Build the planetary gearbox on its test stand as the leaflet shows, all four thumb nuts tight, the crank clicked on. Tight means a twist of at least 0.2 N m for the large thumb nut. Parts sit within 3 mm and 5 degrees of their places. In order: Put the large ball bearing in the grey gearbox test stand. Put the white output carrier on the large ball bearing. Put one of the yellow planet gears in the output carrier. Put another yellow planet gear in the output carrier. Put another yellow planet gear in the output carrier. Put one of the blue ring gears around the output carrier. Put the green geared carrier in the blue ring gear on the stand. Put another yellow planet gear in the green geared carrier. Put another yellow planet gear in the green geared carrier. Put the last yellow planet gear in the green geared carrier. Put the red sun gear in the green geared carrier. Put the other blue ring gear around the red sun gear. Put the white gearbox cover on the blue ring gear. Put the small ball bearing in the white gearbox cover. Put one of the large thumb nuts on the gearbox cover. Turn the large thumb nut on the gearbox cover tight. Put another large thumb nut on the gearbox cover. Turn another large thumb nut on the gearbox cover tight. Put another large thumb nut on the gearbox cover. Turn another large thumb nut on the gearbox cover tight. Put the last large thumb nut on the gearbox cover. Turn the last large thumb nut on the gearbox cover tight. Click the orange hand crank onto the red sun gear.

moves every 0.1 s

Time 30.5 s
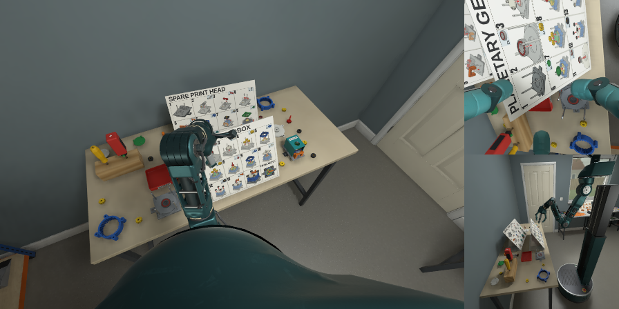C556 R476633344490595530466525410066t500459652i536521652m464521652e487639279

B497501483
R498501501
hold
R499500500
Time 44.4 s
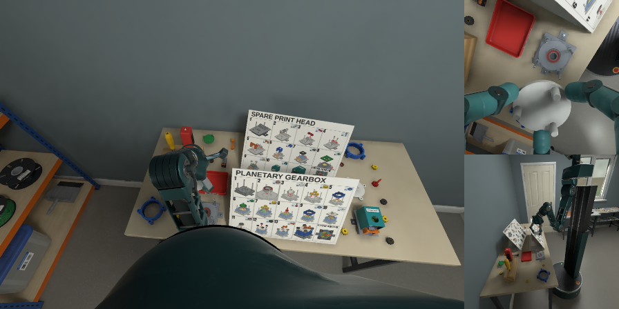C556 R475643324499599511483510402053t500466652i530518652m469518652e488643269

R499523499496498499500
R499536500495497499500
R499545500495497499500
R499550499496496499500
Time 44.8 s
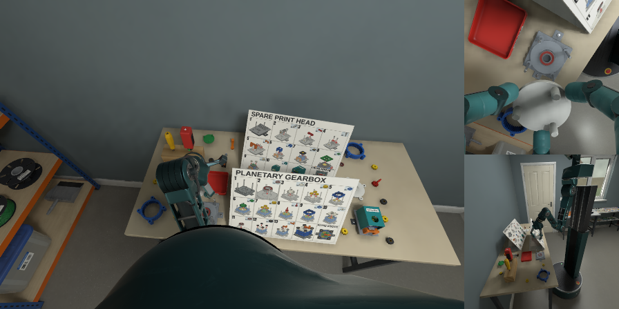C556 R474656324500600503487503401053t500466652i530518652m469518652e492645261

R499551498497496499500
R501549497497496500500
R502543498498497500500m510493497
R501533500499498500500
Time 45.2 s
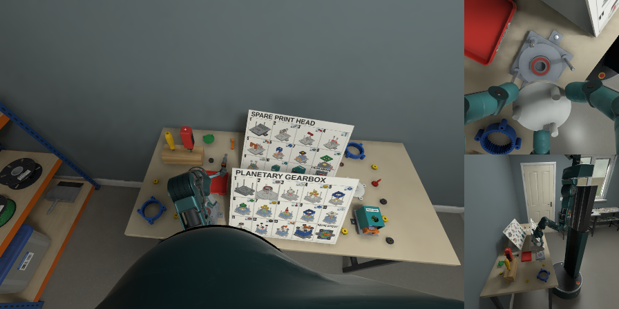C556 R474675323501600499492499400053t500466652i530518652m469518652e496647252

R501522501
R501511501500500501500
hold
R500500500m510493497
